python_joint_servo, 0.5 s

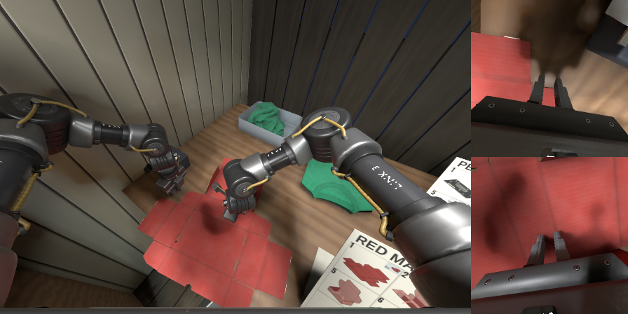R joints 83 -3 -118 104 -62 -33 128, 443 14 19, 33 13 -94, 88 -41 25, 19. L joints 91 27 -125 95 -56 -2 41, 516 241 25, 1 0 -100, 90 -44 1, 20. Torso joints 848. Base. Head 0 48. Camera 127 0 663, 68 0 -74, 0 -100 0
right.servo_j([1.455, -0.050, -2.066, 1.813, -1.077, -0.581, 2.230])
right.gripper.move(0.019)
left.servo_j([1.587, 0.468, -2.177, 1.655, -0.972, -0.036, 0.713])
left.gripper.move(0.020)
torso.move(0.848)
base.move(0.000, 0.000, 0.000)
head.move(0.000, 0.831)

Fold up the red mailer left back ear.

right.servo_j([1.434, -0.051, -2.080, 1.785, -1.056, -0.588, 2.201])
right.gripper.move(0.020)
left.servo_j([1.565, 0.478, -2.159, 1.642, -0.980, -0.046, 0.688])
torso.move(0.850)
